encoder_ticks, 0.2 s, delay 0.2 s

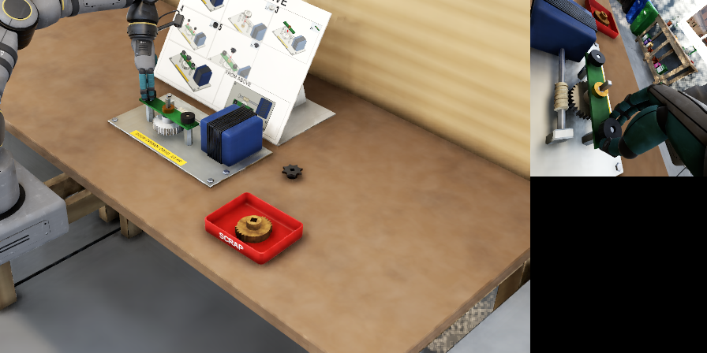R joints -47 68 -65 60 28 104 126, 500 76 81, 0 0 -100, -67 -74 0, 27, tips 12 18 105, 19 57 105, 6 57 105. Torso joints 536. Base. Camera -466 -1299 1058, 56 58 -58, 73 -68 2
1510,2816,1304,2725,2372,3236,3476,27,12,18,105,19,57,105,6,57,105,536,0,0,2048

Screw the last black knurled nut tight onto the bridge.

1229,2639,1255,3127,2195,2725,2964,35,12,15,105,19,62,105,6,63,105,536,0,0,2048
